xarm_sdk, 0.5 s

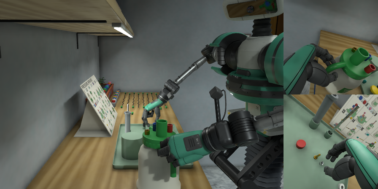R 345 -398 54, -1 0 -100, 99 -15 -1, 18, tips 15 30 124, 24 63 125, 6 64 125, -10 40 66, -21 39 60. L 418 211 180, 1 -81 -59, -100 -7 7, 21, tips 15 -29 124, 24 -65 125, 6 -65 125, -10 -41 66, -22 -39 60. Base. Camera 622 859 474, -17 -96 -20, -98 17 1
right.set_servo_cartesian([345.4, -397.9, 53.8, -179.5, 0.0, 81.1])
right.set_gripper_position(160)
right.move_thumb(15.0, 30.4, 124.3)
right.move_index(23.6, 63.3, 125.2)
right.move_middle(6.2, 63.7, 125.2)
right.move_ring(-10.1, 40.4, 65.8)
right.move_little(-21.5, 39.1, 59.7)
left.set_servo_cartesian([417.6, 211.4, 179.6, 173.3, -53.4, -80.8])
left.set_gripper_position(184)
left.move_thumb(15.0, -29.3, 124.3)
left.move_index(23.7, -64.9, 125.4)
left.move_middle(6.5, -65.2, 125.1)
left.move_ring(-10.3, -40.6, 66.0)
left.move_little(-21.8, -38.8, 59.5)
base.move(0.0, 0.0, 0.0)

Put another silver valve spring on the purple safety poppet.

right.set_servo_cartesian([349.3, -393.0, 30.5, -179.7, 0.4, 81.1])
right.move_thumb(15.1, 30.2, 123.9)
right.move_middle(6.4, 63.4, 124.6)
right.move_ring(-10.1, 40.4, 65.9)
right.move_little(-21.2, 39.1, 59.8)
left.set_gripper_position(179)
left.move_thumb(14.9, -29.4, 124.3)
left.move_index(23.7, -65.3, 125.3)
left.move_little(-21.5, -38.7, 59.5)
base.move(0.0, 0.1, 0.0)
